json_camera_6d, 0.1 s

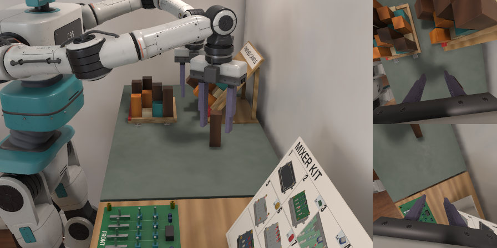R 75 0 1070, -1 91 42, 87 21 -44, 58. L 24 -107 1487, -1 90 43, 100 2 -1, 58. Camera 675, 1 -91 -42
{"right": {"position": [0.075, 0.000, 1.070], "rotation": [0.489, -0.361, 0.794, 0.872, 0.208, -0.443], "gripper": 0.058}, "left": {"position": [0.024, -0.107, 1.487], "rotation": [0.018, -0.432, 0.902, 1.000, 0.021, -0.011], "gripper": 0.058}}

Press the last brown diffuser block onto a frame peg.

{"right": {"position": [0.075, 0.000, 1.070], "rotation": [0.488, -0.361, 0.794, 0.873, 0.208, -0.442], "gripper": 0.058}, "left": {"position": [0.057, -0.087, 1.452], "rotation": [0.036, -0.377, 0.926, 0.999, 0.017, -0.032], "gripper": 0.058}}
